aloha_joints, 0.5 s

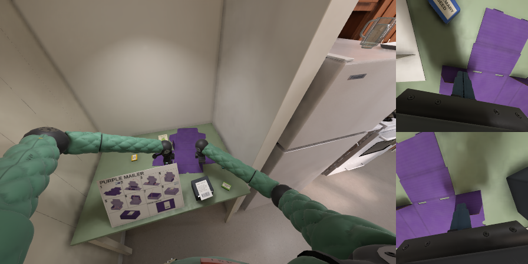R joints 32 24 -53 91 34 -90 -41, 746 -78 72, 11 0 -99, -99 3 -11, 0. L joints 75 35 -116 93 67 -55 -22, 751 158 73, 11 0 -99, 99 -3 11, 0. Torso joints 927. Base. Head -5 41. Camera 150 -5 913, 74 -6 -67, -8 -100 0
[1.315, 0.602, -2.019, 1.616, 1.163, -0.956, -0.387, 0.00, 0.562, 0.411, -0.918, 1.591, 0.593, -1.566, -0.712, 0.00, 0.927, 0.000, 0.000, 0.000, -0.079, 0.720]

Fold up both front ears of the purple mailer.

[1.245, 0.496, -2.004, 1.500, 1.196, -0.956, -0.399, 0.05, 0.567, 0.326, -0.950, 1.476, 0.577, -1.534, -0.710, 0.00, 0.928, 0.000, 0.000, 0.001, -0.079, 0.720]
